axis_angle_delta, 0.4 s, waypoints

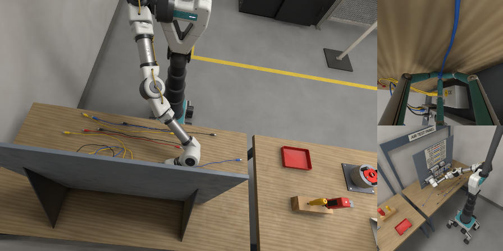R 675 -63 814, 28 -68 -68, 94 6 33, 12, tips 0 -11 199, 7 8 197, -13 8 199. Base. Camera 911 23 1964, -45 7 -89, -10 99 13

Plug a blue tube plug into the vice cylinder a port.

position: -0.2 0.2 0.2; rotation: 0.94 0.31 -0.16 0.3; gripper: 0.0; thumb: 0.0 0.8 -0.2; index: -0.5 -1.2 -0.4; middle: 0.0 0.0 0.0
base: 0.0 0.0 0.0
